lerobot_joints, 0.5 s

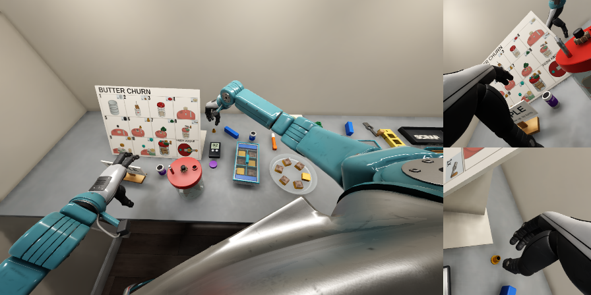R joints 52 29 -41 70 42 -61 10, 627 -249 78, 0 0 -100, 97 23 0, 28, tips 15 25 125, 24 68 125, 6 68 125. L joints 22 45 -46 138 5 -63 47, 419 120 142, 37 -16 -91, -84 36 -41, 96, tips 16 25 116, 21 -119 116, 4 -119 117. Torso joints 398. Base. Head -27 51. Camera 108 -34 569, 56 -28 -78, -45 -89 0
{"right_j1.pos": 52.4, "right_j2.pos": 29.3, "right_j3.pos": -41.2, "right_j4.pos": 69.9, "right_j5.pos": 41.9, "right_j6.pos": -61.0, "right_j7.pos": 10.0, "right_grip.pos": 29, "right_thumb_x.pos": 15.2, "right_thumb_y.pos": 25.1, "right_thumb_z.pos": 124.7, "right_index_x.pos": 23.7, "right_index_y.pos": 68.4, "right_index_z.pos": 125.4, "right_middle_x.pos": 6.0, "right_middle_y.pos": 67.8, "right_middle_z.pos": 125.3, "left_j1.pos": 22.1, "left_j2.pos": 45.3, "left_j3.pos": -45.9, "left_j4.pos": 137.5, "left_j5.pos": 5.3, "left_j6.pos": -62.6, "left_j7.pos": 46.5, "left_grip.pos": 100, "left_thumb_x.pos": 15.7, "left_thumb_y.pos": 25.3, "left_thumb_z.pos": 115.5, "left_index_x.pos": 21.4, "left_index_y.pos": -118.8, "left_index_z.pos": 116.3, "left_middle_x.pos": 4.5, "left_middle_y.pos": -119.2, "left_middle_z.pos": 117.3, "t1.pos": 398.3, "forward.pos": 0.0, "left.pos": 0.0, "turn_left.pos": 0.0, "pan.pos": -26.5, "tilt.pos": 51.4}

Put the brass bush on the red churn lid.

{"right_j1.pos": 51.8, "right_j2.pos": 29.0, "right_j3.pos": -41.3, "right_j4.pos": 69.0, "right_j5.pos": 41.5, "right_j6.pos": -59.7, "right_j7.pos": 9.8, "right_grip.pos": 29, "right_thumb_x.pos": 15.3, "right_thumb_y.pos": 25.3, "right_thumb_z.pos": 124.7, "right_index_x.pos": 23.7, "right_index_y.pos": 68.1, "right_index_z.pos": 125.4, "right_middle_x.pos": 6.0, "right_middle_y.pos": 67.5, "right_middle_z.pos": 124.9, "left_j1.pos": 22.1, "left_j2.pos": 45.3, "left_j3.pos": -45.9, "left_j4.pos": 137.5, "left_j5.pos": 5.3, "left_j6.pos": -62.5, "left_j7.pos": 46.5, "left_grip.pos": 100, "left_thumb_x.pos": 14.9, "left_thumb_y.pos": 25.6, "left_thumb_z.pos": 115.3, "left_index_x.pos": 21.4, "left_index_y.pos": -119.6, "left_index_z.pos": 115.6, "left_middle_x.pos": 3.6, "left_middle_y.pos": -118.5, "left_middle_z.pos": 117.2, "t1.pos": 398.4, "forward.pos": 0.0, "left.pos": 0.0, "turn_left.pos": 0.0, "pan.pos": -26.5, "tilt.pos": 51.4}
